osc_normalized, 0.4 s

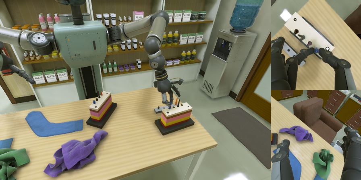R 478 -337 1163, 82 29 -50, 50 -79 36, 126, tips 0 -75 145, 23 74 147, 0 74 147, -23 74 147. L 652 318 965, 32 25 -91, 57 -82 -2, 7, tips 0 15 144, 23 -79 145, 0 -10 147, -23 -86 142. Base. Camera 1118 -110 1481, -73 35 -58, 43 91 1

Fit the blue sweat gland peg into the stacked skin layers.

[0.000, 0.000, 0.000, 0.000, 0.000, 0.000, -1.00, 0.000, 0.000, 0.000, 0.000, 0.000, 0.000, 0.000, 0.000, 0.000, 0.000, 0.000, 0.000, -0.002, 0.000, -0.113, 0.000, 0.000, 0.000, 1.00, 0.000, 0.000, 0.000, 0.000, 0.000, 0.000, 0.000, 0.000, 0.000, 0.000, 0.000, 0.000, 0.000, 0.000, 0.000]
